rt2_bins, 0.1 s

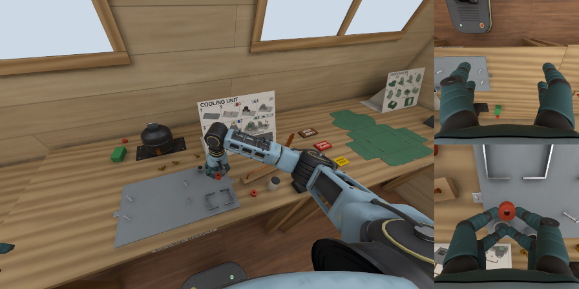R 477 -124 70, 0 -1 -100, -2 100 -1, 20, tips 19 -18 130, 19 19 131, -19 6 127, -19 -6 127. L 271 412 290, -1 0 -100, 0 100 0, 112, tips 19 66 131, 19 -66 131, -19 -66 131, -19 66 131. Base. Camera 130 -22 618, 67 -20 -72, -28 -96 0

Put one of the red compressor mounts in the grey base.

0 121 148 129 127 128 129 242 128 128 128 128 128 128 128 128 128 128 128 128 128 128 128 128 128 128 0 128 128 128 128 128 128 128 128 128 128 128 128 128 128 128
